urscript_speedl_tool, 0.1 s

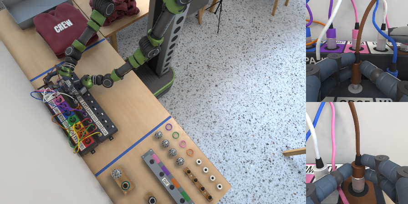R -516 1141 521, -77 14 -63, -64 -10 76, 10, tips 0 -13 144, 12 13 146, -12 15 147. L -394 1180 491, -77 0 -63, -63 6 77, 6, tips 0 12 144, 12 -11 146, -12 -12 147. Base. Camera 2020, 9 93 35, 100 -9 0

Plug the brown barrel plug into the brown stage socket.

speedl(in_tool([0.000, 0.000, 0.000, 0.00, 0.00, 0.00]), a=5) # right
rq_move(255) # right
set_thumb([0.000, 0.000, 0.000]) # right
set_index([0.000, 0.000, 0.000]) # right
set_middle([0.000, 0.000, 0.000]) # right
speedl(in_tool([-0.004, 0.002, 0.000, 0.00, 0.00, 0.00]), a=5) # left
rq_move(255) # left
set_thumb([0.000, 0.000, 0.000]) # left
set_index([0.000, 0.000, 0.000]) # left
set_middle([0.000, 0.000, 0.000]) # left
set_base([0.000, 0.000, 0.00])
